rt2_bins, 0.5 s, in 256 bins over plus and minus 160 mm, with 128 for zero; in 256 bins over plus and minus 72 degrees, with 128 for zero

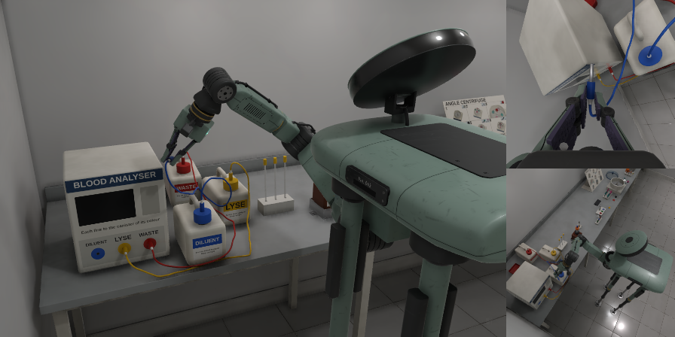R 551 413 1155, 32 48 -82, -42 -70 -58, 12. Base. Camera -578 621 1565, 87 -34 -37, -37 -93 0

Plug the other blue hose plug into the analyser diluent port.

0 78 193 78 103 127 147 255 128 128 128
